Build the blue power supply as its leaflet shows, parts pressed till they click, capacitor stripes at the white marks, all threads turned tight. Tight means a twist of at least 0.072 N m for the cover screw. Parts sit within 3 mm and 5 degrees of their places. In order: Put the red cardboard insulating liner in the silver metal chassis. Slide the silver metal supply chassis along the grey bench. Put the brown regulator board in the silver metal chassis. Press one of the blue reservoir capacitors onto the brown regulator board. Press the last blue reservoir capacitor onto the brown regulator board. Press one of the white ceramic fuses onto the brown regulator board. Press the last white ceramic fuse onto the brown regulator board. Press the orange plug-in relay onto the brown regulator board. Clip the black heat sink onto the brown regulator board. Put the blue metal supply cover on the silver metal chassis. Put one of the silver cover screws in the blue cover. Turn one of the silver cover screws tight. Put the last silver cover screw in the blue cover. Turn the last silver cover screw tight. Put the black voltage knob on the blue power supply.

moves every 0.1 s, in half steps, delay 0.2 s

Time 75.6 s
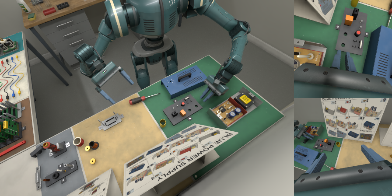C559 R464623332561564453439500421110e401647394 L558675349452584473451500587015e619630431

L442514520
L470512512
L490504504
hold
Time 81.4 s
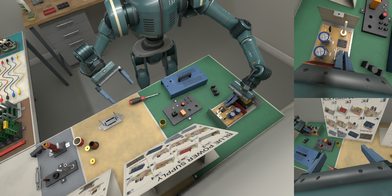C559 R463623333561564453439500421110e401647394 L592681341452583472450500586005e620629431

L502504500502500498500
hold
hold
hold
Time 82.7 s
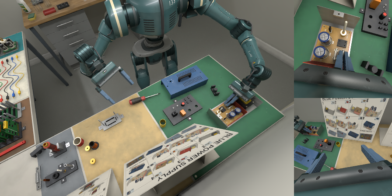C559 R464623332561564453439500421110e401647394 L592681341452583472450500586005e621629431

hold
L500494500
L502480500500500498500
L502474502
hold
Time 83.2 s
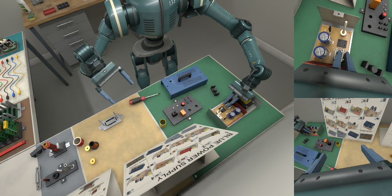C559 R464623332561564453439500421110e401647394 L592681341452583472450500586012e621628431

hold
hold
L494456498502500500526
L484420498
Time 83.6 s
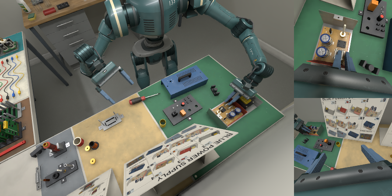C559 R464623332561564453439500421110e401647394 L593677341453583472450500586012e622627432

L456428492502500498500
L426468488504502494500
L402496482504502492500
L390508482504500492500
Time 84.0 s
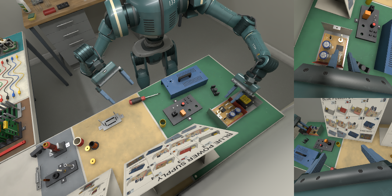C559 R464623333561564453439500421110e401647394 L589666341453584473449500586032e622623430

L384512482504500492500
L386512480504502492500
L386512480506502492500
L388514482506502492500
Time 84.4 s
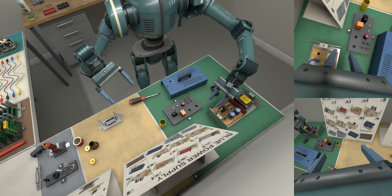C559 R464623332561564453439500421110e401647394 L567666337458587476450500587038e616624421

L386512482504500492500
L392514482504500492500
L420528486504500494500
L454538492
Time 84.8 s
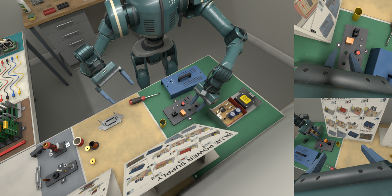C559 R464623332560564453439500421110e401647394 L543669333463591480451500587038e603625408

L482530496
hold
L500502500
hold
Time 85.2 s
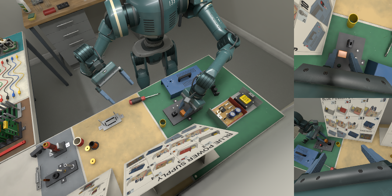C559 R463623332561564453439500421110e401647394 L531674331466592481451499587038e594627402

hold
L502508500500502498500
L502518500502502498500
L502528500
L500530500
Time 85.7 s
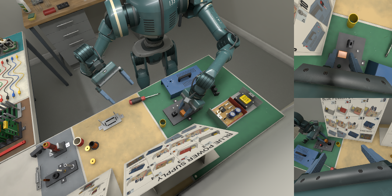C559 R464623332561564453439500421110e401647394 L531675331466592481452500588038e594627402

L500520500
L500508500
hold
hold
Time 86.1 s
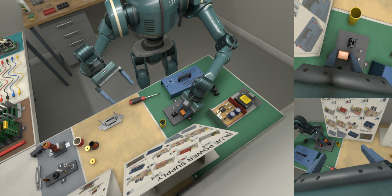C559 R464623332561564453439500421110e401647394 L531681331466592482452499588038e593629402

L500500500500500500462
hold
hold
hold
hold
